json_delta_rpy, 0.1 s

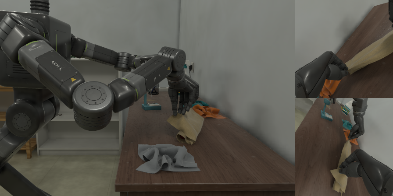R 519 -87 898, 0 0 -100, 48 88 0, 0, tips 14 38 126, 21 51 126, 5 54 128, -13 47 122, -28 49 109. L 612 113 888, 1 0 -100, -93 37 -1, 0, tips 15 -39 125, 21 -51 126, 4 -50 126, -12 -47 121, -28 -49 109. Base. Camera 371 -942 1108, 5 98 -18, 100 -4 1

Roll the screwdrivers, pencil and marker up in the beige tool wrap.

{"right": {"position": {"x": -3.6, "y": 1.4, "z": -4.6}}, "left": {"position": {"x": -3.5, "y": 0.9, "z": -3.5}}}
